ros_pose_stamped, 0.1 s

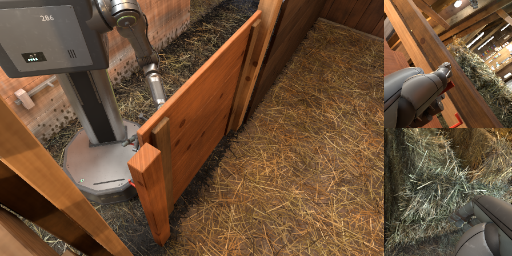R 569 -454 1288, 0 0 -100, 100 0 0, 114, tips 18 -13 147, 25 124 148, 5 125 149, -15 125 145, -33 123 122. L 375 223 754, 69 -42 -59, -50 31 -81, 0, tips 65 -119 93, 28 -57 71, 6 -55 69, -15 -55 70, -34 -53 80. Camera 936 312 1710, -57 15 -81, 20 98 4
right_pose: {position: {x: 0.5693, y: -0.4538, z: 1.2880}, orientation: {x: -0.707, y: -0.707, z: 0.001, w: 0.002}}
right_gripper: {position: 0.1142}
right_thumb: {thumb_x: 0.0177, thumb_y: -0.0126, thumb_z: 0.1470}
right_index: {index_x: 0.0251, index_y: 0.1241, index_z: 0.1484}
right_middle: {middle_x: 0.0047, middle_y: 0.1246, middle_z: 0.1491}
right_ring: {ring_x: -0.0149, ring_y: 0.1251, ring_z: 0.1447}
right_little: {little_x: -0.0334, little_y: 0.1229, little_z: 0.1224}
left_pose: {position: {x: 0.3753, y: 0.2235, z: 0.7538}, orientation: {x: -0.435, y: 0.779, z: -0.393, w: 0.223}}
left_gripper: {position: 0.0000}
left_thumb: {thumb_x: 0.0646, thumb_y: -0.1188, thumb_z: 0.0928}
left_index: {index_x: 0.0275, index_y: -0.0575, index_z: 0.0713}
left_middle: {middle_x: 0.0058, middle_y: -0.0553, middle_z: 0.0691}
left_ring: {ring_x: -0.0151, ring_y: -0.0550, ring_z: 0.0697}
left_little: {little_x: -0.0340, little_y: -0.0525, little_z: 0.0796}

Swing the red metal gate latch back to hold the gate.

right_pose: {position: {x: 0.5696, y: -0.4514, z: 1.2890}, orientation: {x: -0.707, y: -0.707, z: 0.001, w: 0.001}}
left_pose: {position: {x: 0.3602, y: 0.2218, z: 0.7612}, orientation: {x: -0.428, y: 0.778, z: -0.404, w: 0.218}}
left_thumb: {thumb_x: 0.0648, thumb_y: -0.1184, thumb_z: 0.0930}
left_index: {index_x: 0.0278, index_y: -0.0588, index_z: 0.0692}
left_middle: {middle_x: 0.0058, middle_y: -0.0568, middle_z: 0.0671}
left_ring: {ring_x: -0.0151, ring_y: -0.0560, ring_z: 0.0679}
left_little: {little_x: -0.0342, little_y: -0.0523, little_z: 0.0785}
